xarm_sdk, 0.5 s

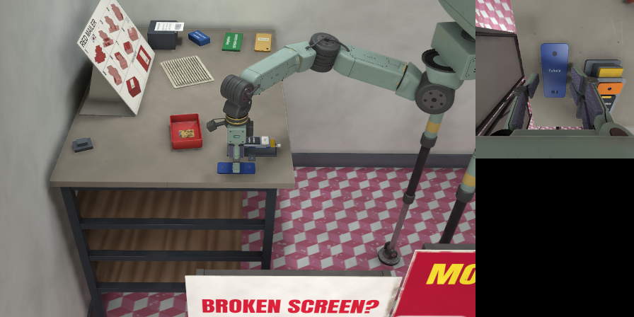R 843 67 34, 0 0 -100, -15 -99 0, 57. Base. Camera 1021 1233 1034, -12 -76 -64, -99 14 1
arm.set_servo_cartesian([842.9, 66.6, 34.4, -180.0, 0.2, -8.4])
arm.set_gripper_position(400)
base.move(0.0, 0.0, 0.0)

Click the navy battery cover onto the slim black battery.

arm.set_servo_cartesian([843.9, 66.6, 18.1, -180.0, 0.2, -8.4])
base.move(0.2, -0.1, 0.0)
